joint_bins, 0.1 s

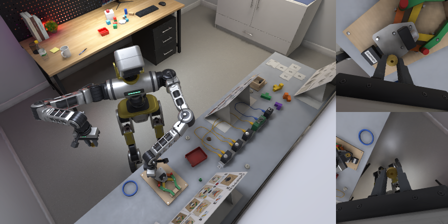R joints 122 60 -96 111 -67 104 69, 371 -259 347, 0 0 -100, -27 -96 0, 25. L joints 83 9 -105 73 88 -73 140, 478 8 57, 0 0 -100, 97 -26 0, 25. Torso joints 437. Base. Camera 1029 25 1303, -62 11 -78, 24 97 -5

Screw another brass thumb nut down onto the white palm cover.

128 128 128 128 128 128 128 0 127 129 129 129 126 128 90 0 128 128 128 128
